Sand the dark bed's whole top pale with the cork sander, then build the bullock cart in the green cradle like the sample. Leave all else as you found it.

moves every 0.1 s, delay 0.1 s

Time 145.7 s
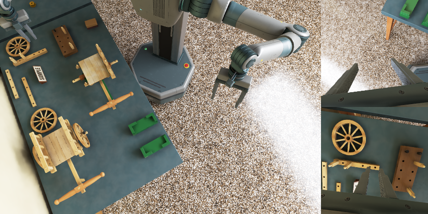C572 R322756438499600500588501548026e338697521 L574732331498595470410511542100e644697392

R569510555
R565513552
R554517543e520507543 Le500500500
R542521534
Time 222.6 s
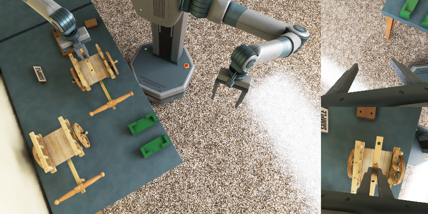C572 R409736394499600499588502548017e348669453 L574732331498595470410511542100e644697391

R542506513
R525504508
hold
hold
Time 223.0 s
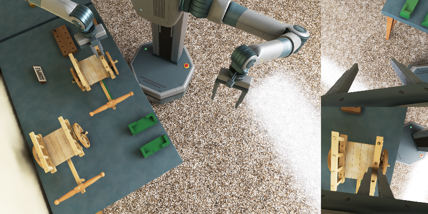C572 R424738398499600500588501548017e353667444 L574732331498595470410511542100e644697391

hold
hold
hold
R500504501
R501508500e501500498
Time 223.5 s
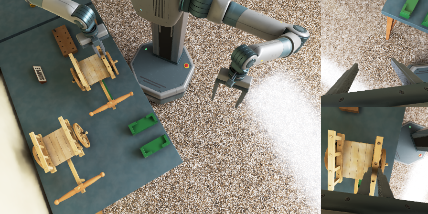C572 R426738398500600500588500548017e354667443 L574732331498595470410511542100e644697392

R501511501e501503497
R501512500e502503496
R501512501
R500512501500500500500
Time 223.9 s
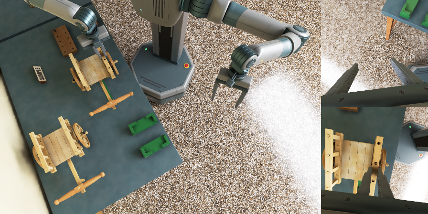C572 R426741398500600500588500548017e354667443 L574732331498595470410511542100e644697392

R500513502
R500515501
R500514501
R500513501
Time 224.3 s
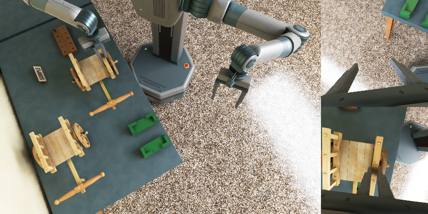C572 R426744398499600500588500548017e354669442 L574732331498595470410511542100e644697392

hold
hold
R500507502
R500502502
R500501502
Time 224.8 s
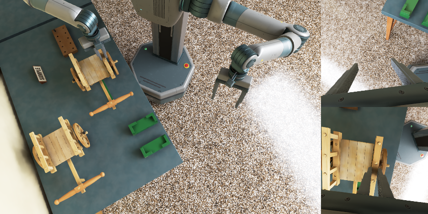C572 R426744398500600499588501548017e354670442 L574732331498595470410511542100e644697392

hold
hold
hold
hold
R500501502501501500517
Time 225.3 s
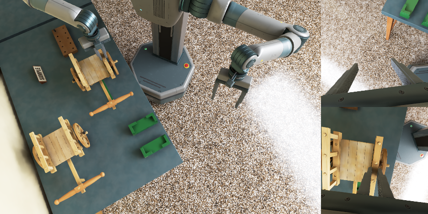C572 R426744398500600499588501548017e354670442 L574732331498595470410511542100e644697391

hold
hold
R500500501500500500500
R500499501
R500494501
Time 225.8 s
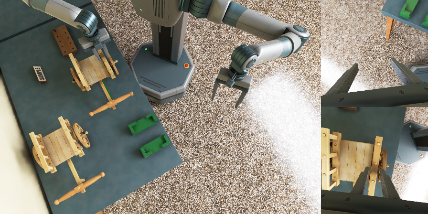C572 R426744398500600500588500548034e354670442 L574732331498595470410511542100e644697392

R499487501
R498482502
R495479505
R486481512500499500500
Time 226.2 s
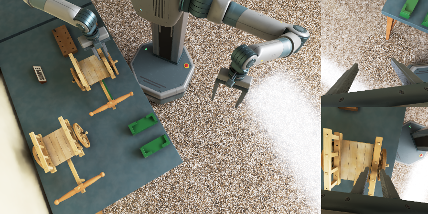C572 R426742398500600500588500548034e354668442 L574732331498595470410511542100e644697392

R474485520500498500500
R458493533500496500500e473506552
R444500543500493500500e466514570
R435508550500490500500e464523583
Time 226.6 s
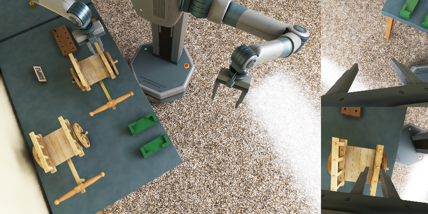C572 R420737403500600500587500549034e350667451 L574732331498595470410511542100e644697392

R431514554500488500500e466531592
R430520555500488500500e473537594
R430523555501488500500e479540597
R430526555501487501500e487540597
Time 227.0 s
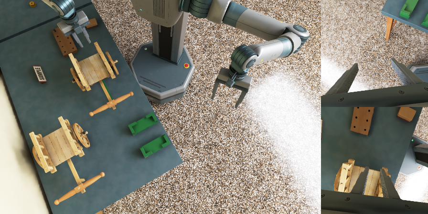C572 R400740418500600499581500559034e339675478 L574732331498595470410511542100e644697392

R430528555501487501500
R431529554500487501500
R431531554500487501500
R431532554500487501500
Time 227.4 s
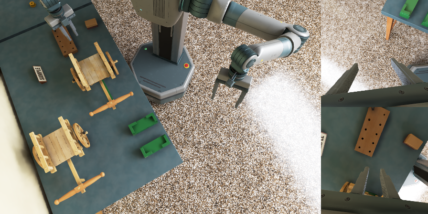C572 R378748434500600500572500569034e336688507 L574732331498595470410511542100e644697392

R432533554500487501500
R432534553501487501500
R434534552501487501500
R439532547501489501500
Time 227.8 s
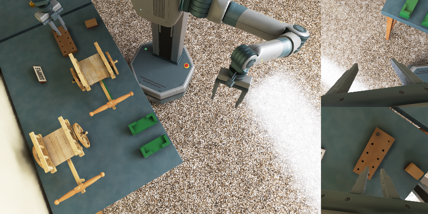C572 R358757450501600499562500578034e342698533 L574732331498595470410511542100e644697391

R448531541500490501500e521514540
R462533529e515511527
R476535519500496501500
R487533509
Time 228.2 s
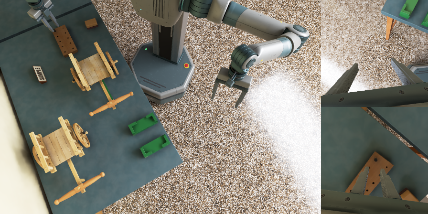C572 R342766462501600500554500584034e348703547 L574732331498595470410511542100e644697391

R494527504
R498517502
R500509501
hold
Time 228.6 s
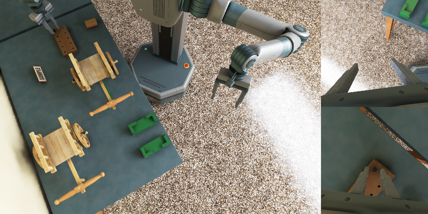C572 R338776465500600500552500585034e349704549 L574732331498595470410511542100e644697391

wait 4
R500500500
hold
R500500499
hold
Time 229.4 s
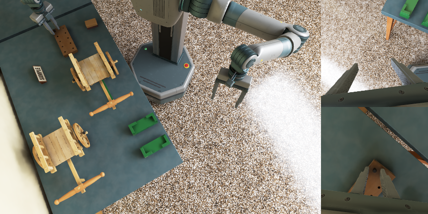C572 R338777465500600500552500585034e349704549 L574732331498595470410511542100e644697391

hold
hold
hold
R501500501500500500466
hold
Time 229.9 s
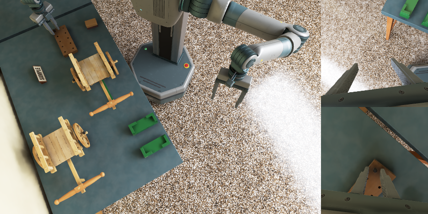C572 R338777465500600500552500585034e349704549 L574732331498595470410511542100e644697391

hold
hold
R500497501
R500491501
R500482500
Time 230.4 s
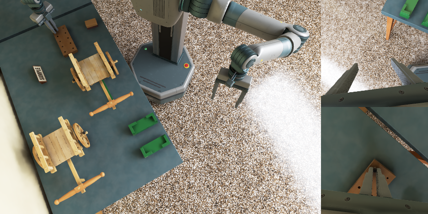C572 R338777465500600500552500585011e349704549 L574732331498595470410511542100e644697391

R501472500
R502459499500498500500
R504444498500496500500
R509432495500493500500
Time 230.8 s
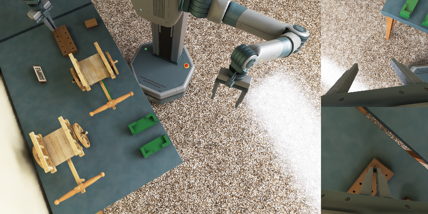C572 R338770465500600500552500586011e349703549 L574732331498595470410511542100e644697391

R516424492500489500500
R525421487500484500500
R533422483501480500500
R542426477501478500500
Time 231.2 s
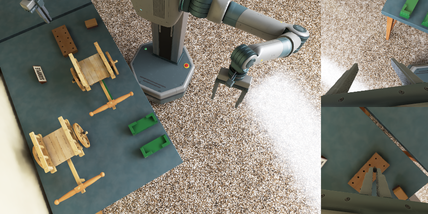C572 R342748462500600499543501590011e347701545 L574732331498595470410511542100e644697391

R549433473501477500500
R557441468501477500500e481466443
R563449465501476499500e484459438
R568457462500476499500
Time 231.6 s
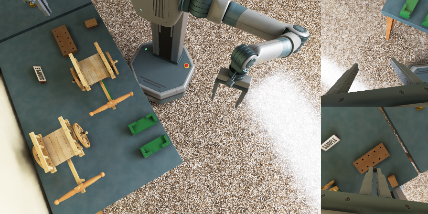C572 R355727455499600500521501598011e341694531 L574732331498595470410511542100e644697391

R571466460500476499500
R574474458500477499500
R577482456500477499500e501455421
R578490455500477499500e506457418
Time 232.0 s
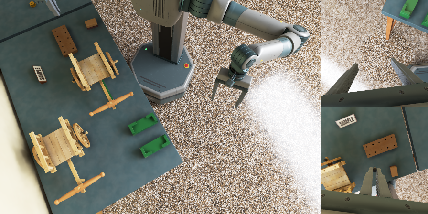C572 R375715442499600500497500600011e337681510 L574732331498595470410511542100e644697391

R579497455500476499500e512460415
R579504456500477499500e517466413
R578511456500478499500e523472410
R577519456500480499500e527479410
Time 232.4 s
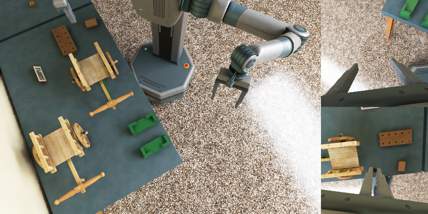C572 R398712429499600500472499596011e340668485 L574732331498595470410511542100e644697391

R576527457500484499500e531486410
R573537459499488498500e534495414
R568546462499493498500e536505418
R560557467e533516426
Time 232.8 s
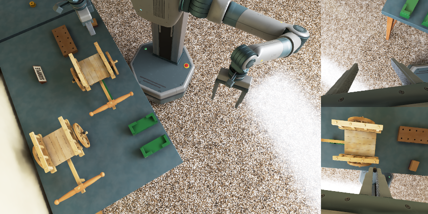C572 R421719415499600501455499589011e349662457 L574732331498595470410511542100e644697391

R550567473e529527435
R536573480499499499500e521536448
R521573489e511542464
R509564496e502540479
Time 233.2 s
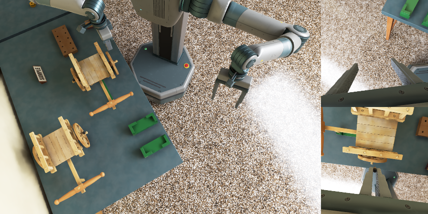C572 R437737406499600501453499588011e358667436 L574732331498595470410511542100e644697391

R501549501
R499532503
hold
hold
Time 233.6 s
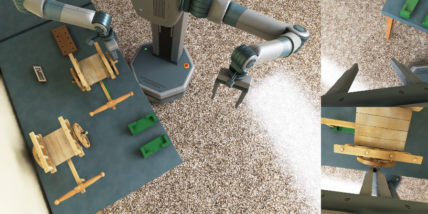C572 R439754405500600500452500588011e359678431 L574732331498595470410511542100e644697392

hold
hold
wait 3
R499500502
hold
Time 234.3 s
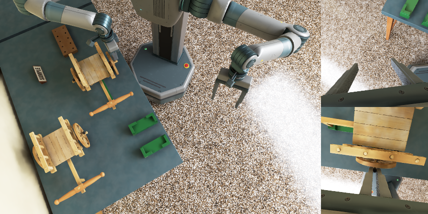C572 R439755405500600500452500588011e359679431 L574732331498595470410511542100e644697392

hold
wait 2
R499504501
R498508501
R498511501
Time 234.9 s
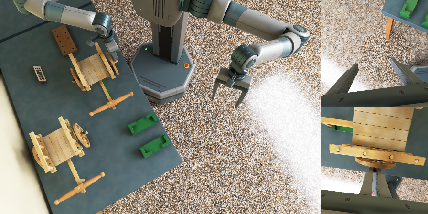C572 R438755405500600500452500588011e358680431 L574732331498595470410511542100e644697392

R499511501
R500511502
R500511502
R500512501
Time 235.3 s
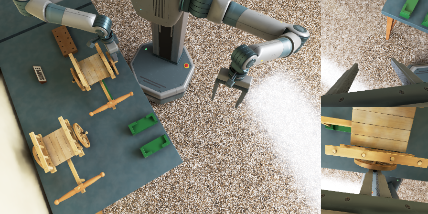C572 R438759405500600500452500588011e358682431 L574732331498595470410511542100e644697392

R500513501
R500513501
R500512501
hold
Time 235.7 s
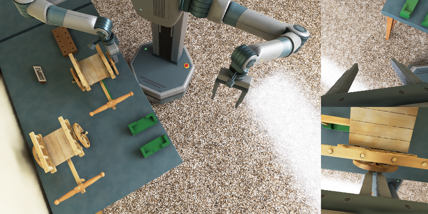C572 R438762405500600500452500588011e358684430 L574732331498595470410511542100e644697392

hold
R499503501
R499501501
hold
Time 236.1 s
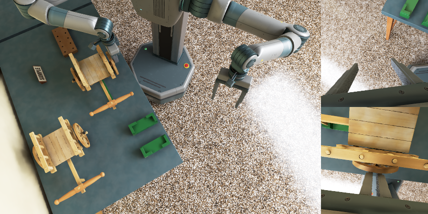C572 R438763405499600500452500588011e358685430 L574732331498595470410511542100e644697392

hold
hold
hold
hold
